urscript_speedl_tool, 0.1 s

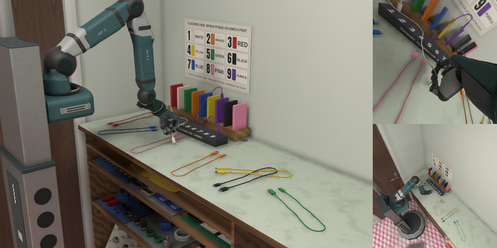R -75 684 1892, 3 100 2, 83 -3 55, 0, tips 16 43 106, 23 50 107, 7 45 62. Base. Camera 732, 0 32 95, 100 1 0

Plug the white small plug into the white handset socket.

speedl(in_tool([-0.066, -0.006, 0.069, 0.03, -0.02, 0.13]), a=5)
rq_move(255)
set_thumb([0.000, 0.000, 0.000])
set_index([0.000, 0.000, 0.000])
set_middle([0.000, 0.000, 0.000])
set_base([0.000, 0.000, 0.00])
